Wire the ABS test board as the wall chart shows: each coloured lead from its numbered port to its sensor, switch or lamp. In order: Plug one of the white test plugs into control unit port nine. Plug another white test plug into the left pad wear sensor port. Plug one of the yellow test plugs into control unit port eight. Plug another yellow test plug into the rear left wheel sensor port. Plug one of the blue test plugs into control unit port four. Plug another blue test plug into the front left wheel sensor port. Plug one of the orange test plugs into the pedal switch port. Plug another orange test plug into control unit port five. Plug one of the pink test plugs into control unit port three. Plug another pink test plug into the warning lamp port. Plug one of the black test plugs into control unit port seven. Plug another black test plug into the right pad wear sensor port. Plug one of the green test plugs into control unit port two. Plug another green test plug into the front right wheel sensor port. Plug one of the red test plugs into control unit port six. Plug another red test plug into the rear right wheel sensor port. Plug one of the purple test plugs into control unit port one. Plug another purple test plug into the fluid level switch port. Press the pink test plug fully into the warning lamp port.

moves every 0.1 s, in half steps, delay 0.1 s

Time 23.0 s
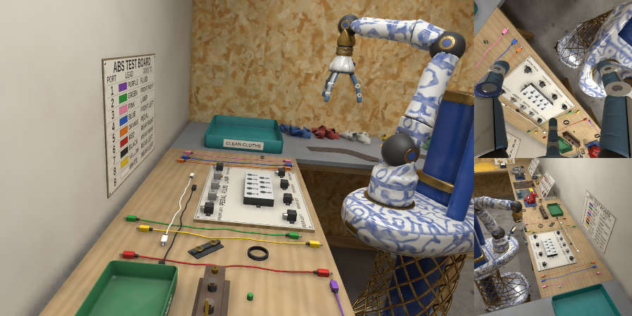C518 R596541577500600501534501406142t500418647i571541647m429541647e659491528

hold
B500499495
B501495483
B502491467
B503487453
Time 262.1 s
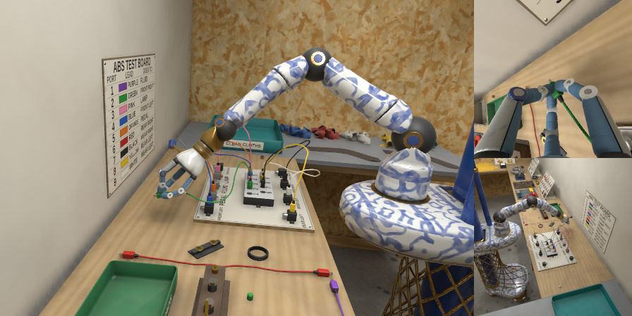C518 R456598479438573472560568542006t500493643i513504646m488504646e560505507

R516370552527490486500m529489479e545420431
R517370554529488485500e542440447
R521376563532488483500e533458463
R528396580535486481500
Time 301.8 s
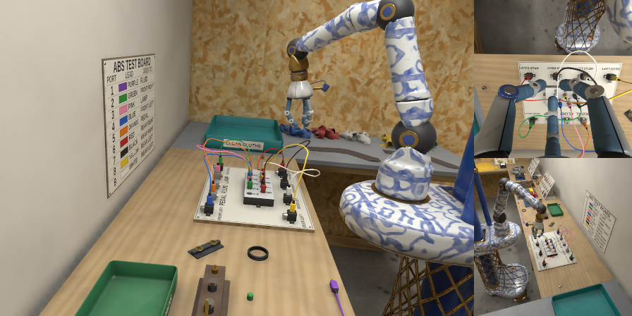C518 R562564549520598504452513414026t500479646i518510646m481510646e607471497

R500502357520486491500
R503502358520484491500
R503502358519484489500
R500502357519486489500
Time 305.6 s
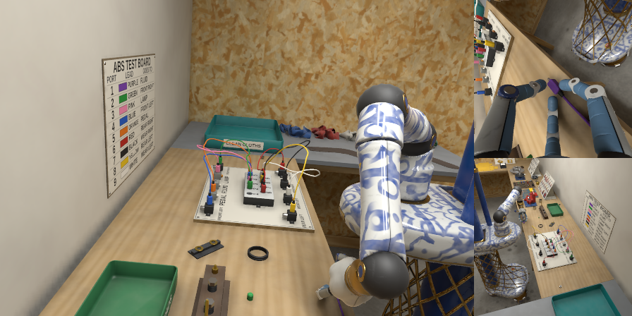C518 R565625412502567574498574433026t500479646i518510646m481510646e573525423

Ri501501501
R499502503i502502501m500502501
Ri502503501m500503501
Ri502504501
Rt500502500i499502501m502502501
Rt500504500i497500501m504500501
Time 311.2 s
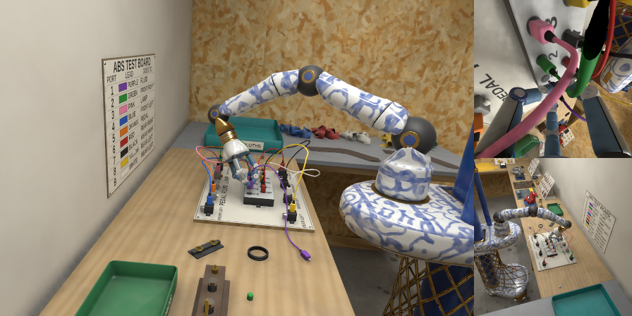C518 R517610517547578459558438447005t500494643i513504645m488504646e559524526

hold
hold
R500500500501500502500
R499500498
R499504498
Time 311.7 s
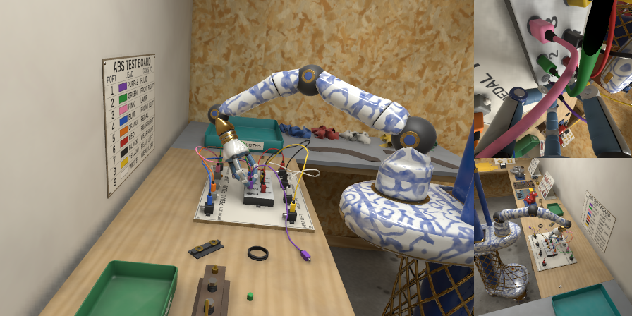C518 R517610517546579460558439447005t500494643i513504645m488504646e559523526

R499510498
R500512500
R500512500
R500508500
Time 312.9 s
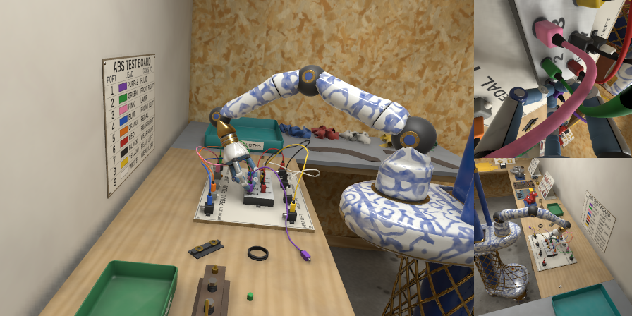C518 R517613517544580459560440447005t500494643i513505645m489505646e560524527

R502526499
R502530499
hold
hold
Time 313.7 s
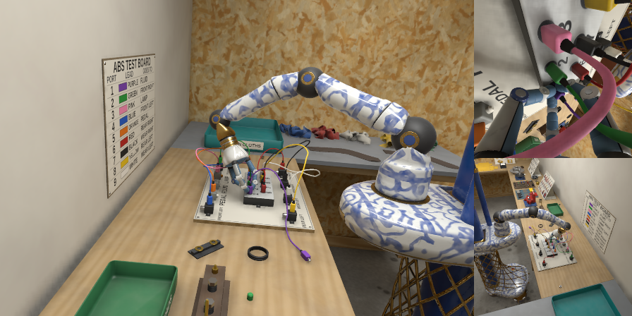C518 R517615517544580459560440447004t500496642i513506646m488505646e559525527

hold
R500500500
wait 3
Rt500508495i482491489m518491489
Rt500501500i497498499m503498499
Rt500499500i501500500m499500500
Rt500499500i501501500m499501500
Rt500498499i501501499m499501499
Rt500497500i501501500m499501500
Rt500489502i505504500m495504500
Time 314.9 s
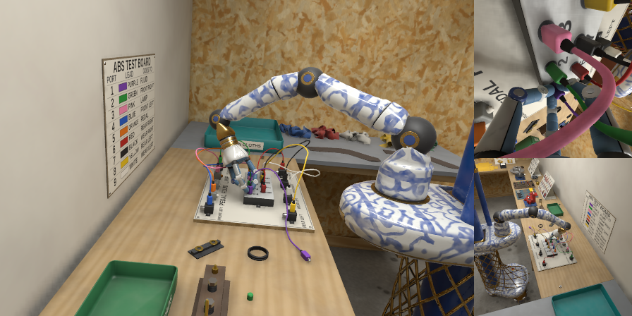C518 R517615517544580459560440447010t500493642i516507646m486506646e559525527

Rt500488503i505505500m495505500
Rt500490503i503504500m497504500
Rt500491503i500501500
R500502500t500490504i499500501
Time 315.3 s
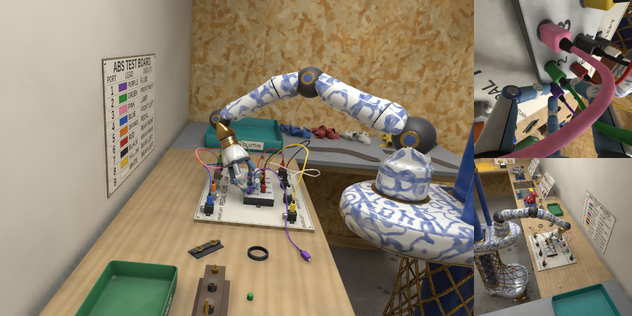C518 R517615517544580459560440447022t500486643i520511646m482510646e559525527

R502504499t500488505
R498498501502500503500t500487505
R493480507507500507500t500485505
R486458515513500513500t500485505
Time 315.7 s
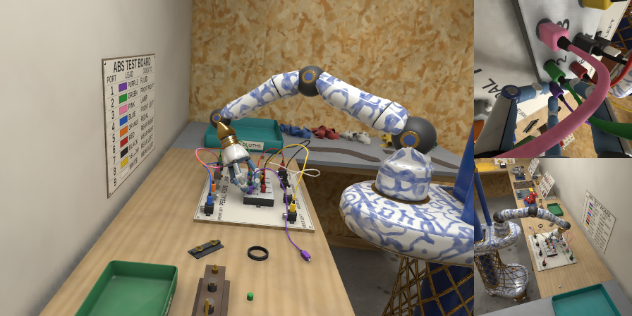C518 R516613518542582461562443446027t500478647i519511647m482511646e560522527

R484438516521500524500t500491503
R487424513532500536500t500504499
R492414510542500544500t500508498
R496408501541504540500
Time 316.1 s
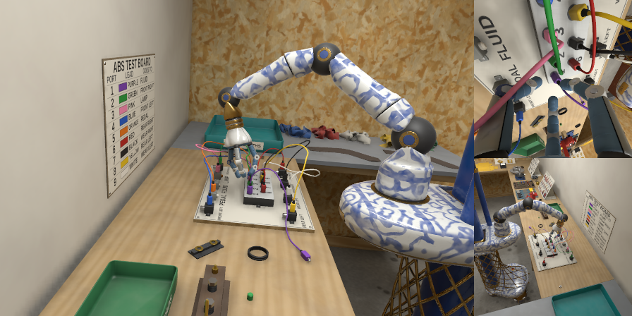C518 R513598522519596481572473436029t500475648i519511647m482511646e571499520

R503400491527516522500
R510412479512534504500
R517448464501552487500
R522482454496564476500
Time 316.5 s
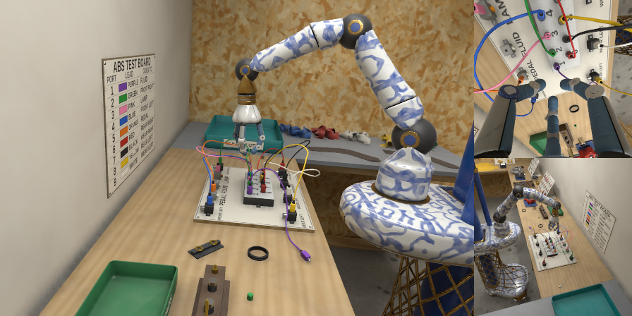C518 R515581517510599491556487418027t500478647i519511647m482511646e582486510

R522496451497568471500
R525500452499568470500
R525500451500566468500
R525498451502566467500
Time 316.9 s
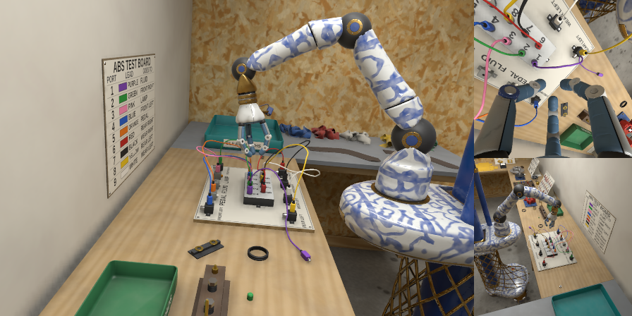C518 R521580506524595482505480402027t500478647i519511647m482511646e578486506

R525498451505564465500
R525500451509564463500
R525500451511564463500
R525500452511562463500
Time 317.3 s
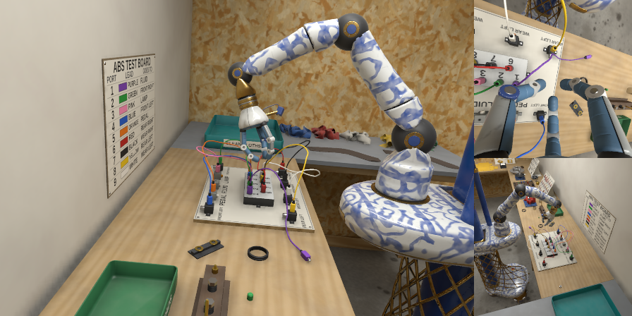C518 R526580496537589472454492412027t500478647i519511647m482511646e575488502

R528500452512562465500
R527500450515562465500
R528500449515562465500
R528500449517562464500
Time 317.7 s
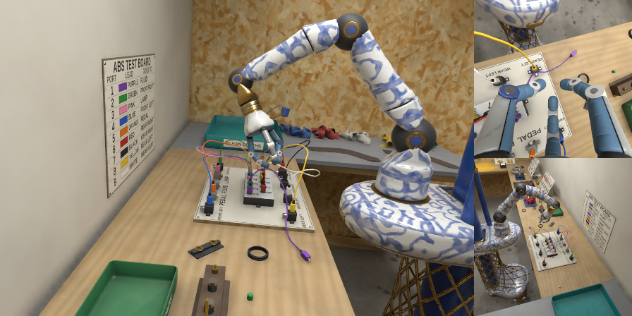C518 R533580484544581462420517443027t500478647i519511647m482511646e574487498

R528500449519562463500
R528500449519560463500
R527500450520558462500
R527502450519558460500
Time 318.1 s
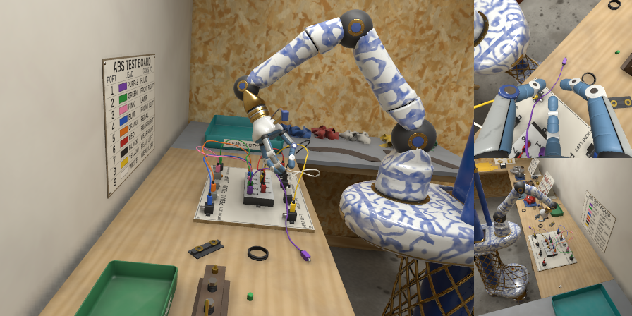C518 R539579473547575453413547488027t500478647i519511647m482511646e576485493

R527508450518558459500
R528518452519558460500
R527538458520560465500
R525558461517564469500
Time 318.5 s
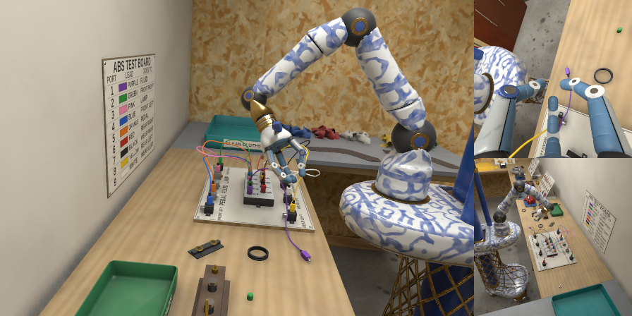C518 R545584462545569443434569532027t500478647i519511647m482511646e576485490

R521578467512566472500
R517590469510562476500
R517596472509550482500
R515592475507534488500
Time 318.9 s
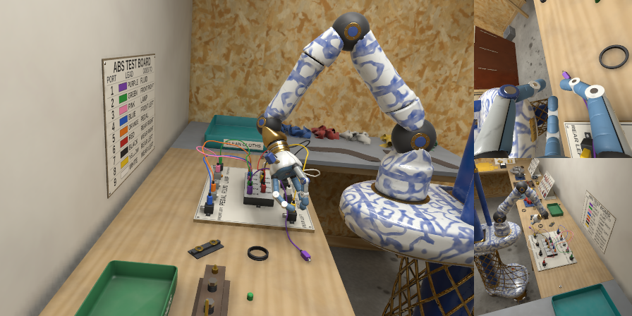C518 R549603454530567432470574560027t500478647i519511647m482511646e570490490

R509580482502518496500
R505562487500506500500
R506542491e475528495
R504526495
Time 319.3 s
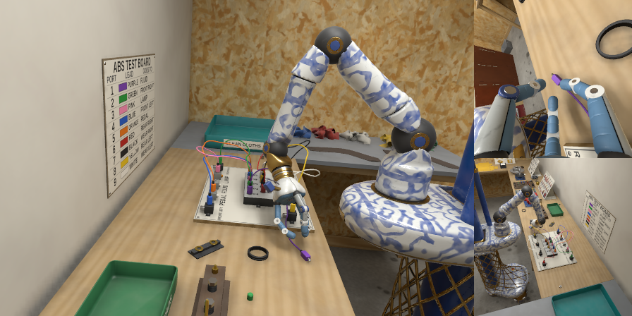C518 R551617451527566430477575562027t500478647i519511647m482511646e561498491

hold
hold
hold
hold
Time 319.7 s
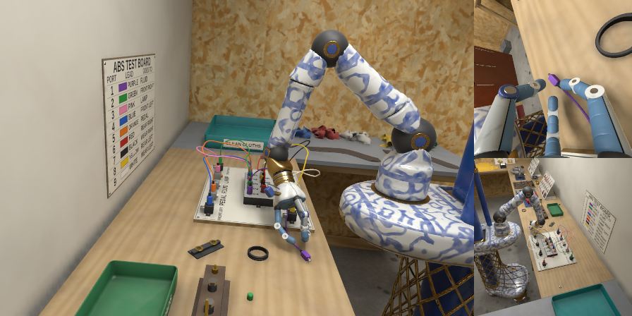C518 R551618451526567430476574562027t500478647i519511647m482511646e561499491

hold
hold
hold
R499498498
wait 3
R504506495
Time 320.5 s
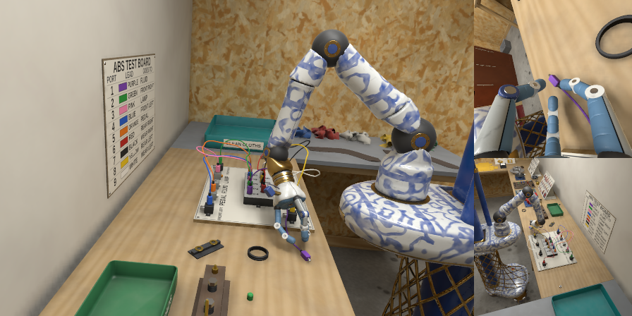C518 R551618451526567430476574562027t500478647i519511647m482511646e561499490

R508512490
R509518484500498500500
R511522480
R510522479
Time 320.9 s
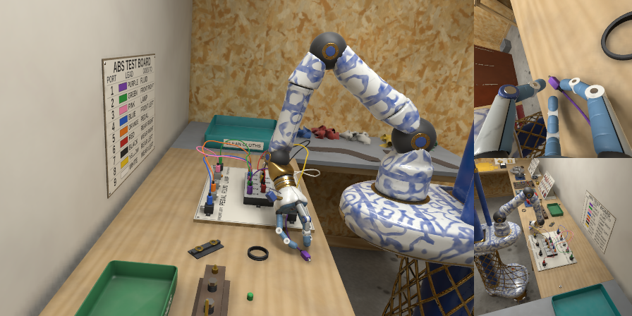C518 R553622447527567431476575562027t500478647i519511647m482511646e559502490

R509518482
R507512486
R504508492
hold
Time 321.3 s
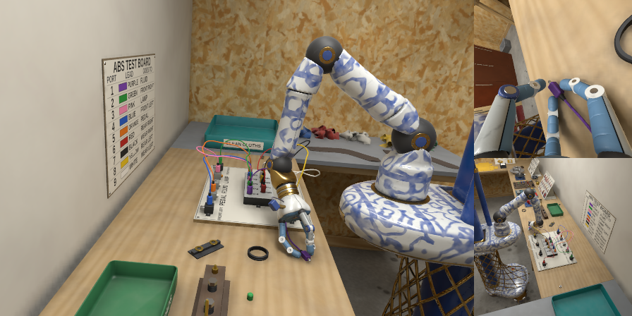C518 R554625444527567431476575562026t500478647i518510646m482510646e557504489

Rm499501501
R499500498
Ri500502500
Rt500504499i497500500m501500501
Rt500506499i496499500m504499500
Rm504499500
Rt500505500i496498500m505498500
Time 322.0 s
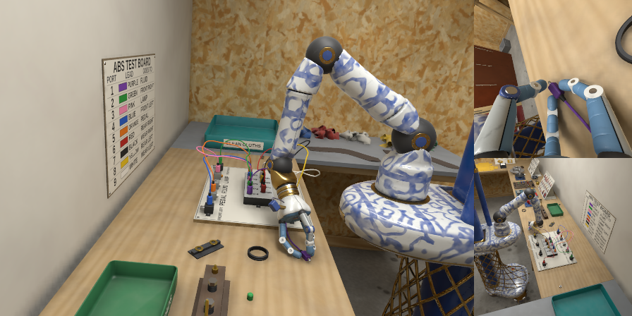C518 R554625444527567431476574562020t500483646i516509646m484509646e557504489

R500500500t500504500i496498500m504498500
Rt500504500i500501500m500501500
Rt500504501i500501500m500501500
Rt500502499i495498498m505498498
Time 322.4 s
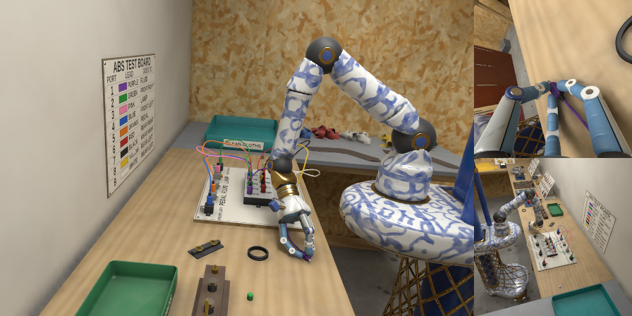C518 R554625444527567431476574562014t500488646i515508647m485508647e557504489

Rt500508495i486492492m515492492
Rt500515490i476487485m524487485
Rt500518488i471485479m529485479
Rt500515490
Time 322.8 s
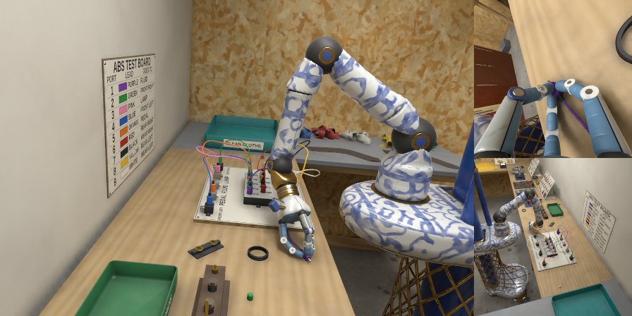C518 R554625444527567431476574562007t500493643i513505645m488505646e557504489

Ri472488480m528488480
Rt500514491
hold
R500496500
R500480500
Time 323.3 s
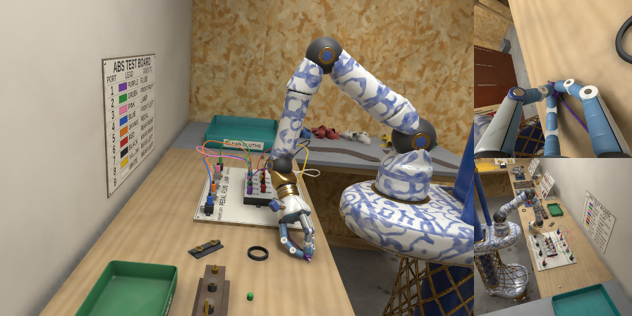C518 R554625444527567431476574562006t500493643i512504645m488504646e557504489

R500462500
R498446504503498501500t500513492i471489480m529489479
R494436509505498504500
R486428515507498507500
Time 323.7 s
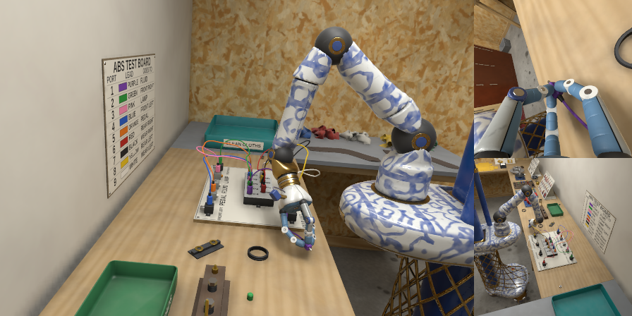C518 R553614445526569432474573564006t500493643i512505645m488504646e565494487

R479420522511498509500
R473410528515496512500
R468402531516496513500
R462394536518496516500
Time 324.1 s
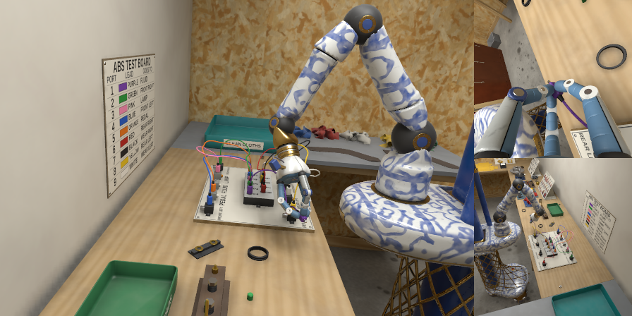C518 R547595451520578440467563570006t500493643i512505645m488504646e582480484

R456390542521494517500
R443398555526492521500t500512493m530490479
R431414569530492523500i470490479
R418446582534492525500
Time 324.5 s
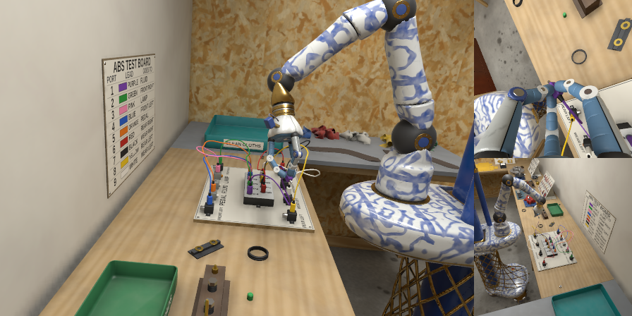C518 R535573463509590457454542578006t500494643i512505645m488504646e597473483

R408474592535490527500
R402492594537490526500
R401500596540490526500
R409502601540490526500m531490478
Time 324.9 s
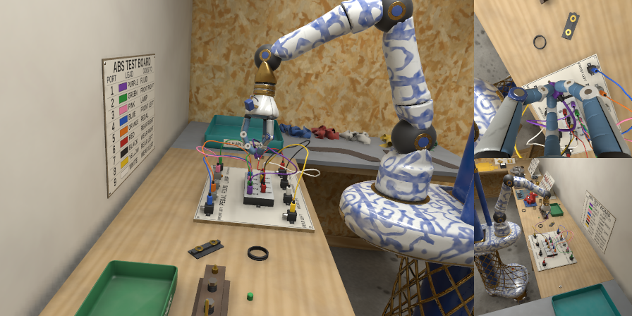C518 R514570484493598482443511582006t500494643i512505645m488504646e592475484

R418502607540490526500
R432502617541490525500
R449502624543490524500t500511494i469489478
R462504630543490524500m531490477
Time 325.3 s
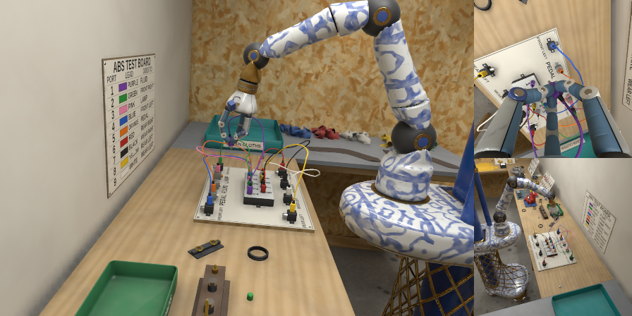C518 R499570510476597510438477575006t500494643i512505645m488505646e586478485

R470514630545490523500
R476542611542492520500t500510494
R483572582538492517500i469490478
R492590544531494513500
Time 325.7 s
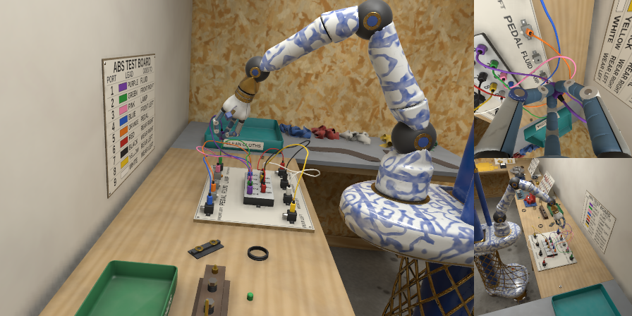C518 R493578534462586534439449560006t500494643i512505645m488505646e580481484

R497598514521496510500
R498594501514498507500
R500586500508498504500
R502576499504498502500t500515490i472486480m528486480
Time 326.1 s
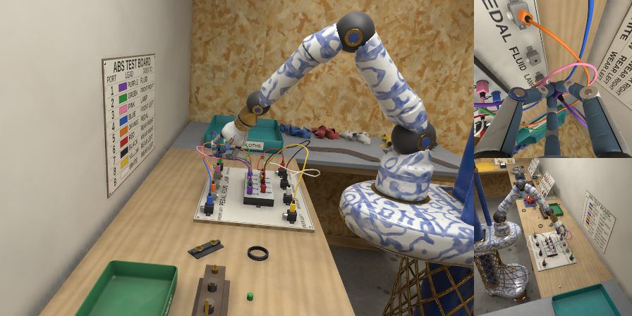C518 R492597536457580542441440554006t500494643i512505645m488505646e568491477

R503564501
R500552500
R497540502
R495524506
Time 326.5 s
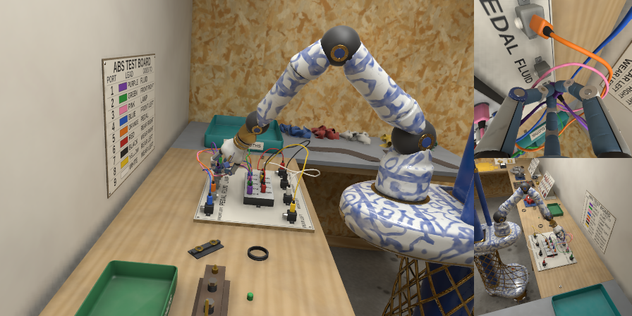C518 R492609536456579543441439553005t500494643i512504645m488504646e561499475

R493510507
R495502506
hold
hold
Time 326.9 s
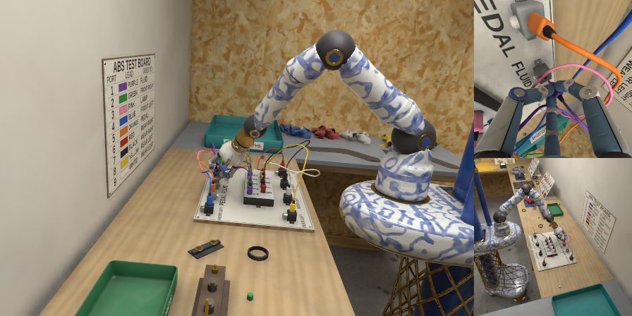C518 R491610537456579543441439553005t500494643i512504645m488504646e560500476

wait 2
R501500502499500498500
R501500502498500497500
R501504502
R501510502
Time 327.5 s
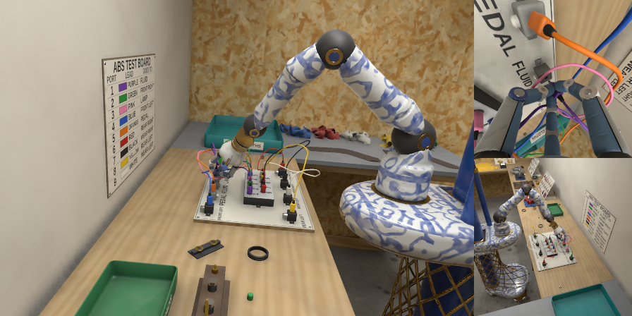C518 R491610537457580542440440553005t500494643i512504645m488504646e560500477

R500514500
R498514501
R500514500
R500518500
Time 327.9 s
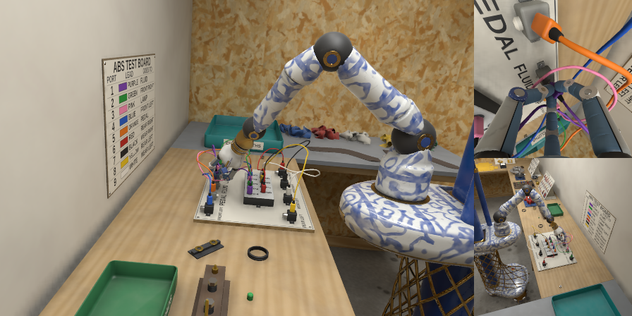C518 R491613537457580542440440553005t500494643i512504645m488504646e559501477

R498524501
R499526503499500498500
R499522503
hold
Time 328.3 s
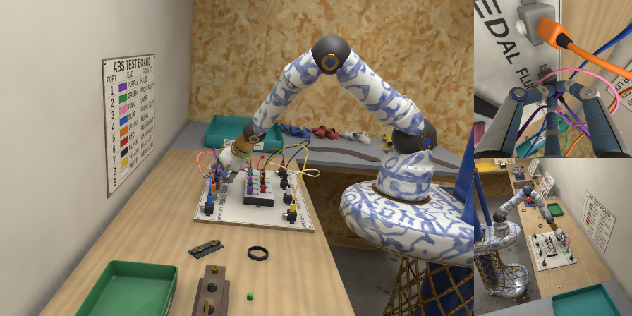C518 R491615537457580542440440553005t500495642i512505645m488505646e558503477

R499508503
R499500503
hold
hold
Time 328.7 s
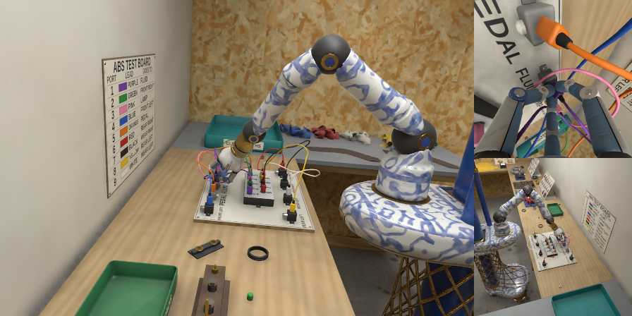C518 R491615537458580541440441554005t500495643i512505645m488504646e558503477

hold
R500500500
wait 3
Rt500513492i474487482m527488481
Rt500504497i483493490m517493490
Rt500491502i498501498m502502498
Rt500485504i506506501m494506501
Rt500484504i506507501m494507501
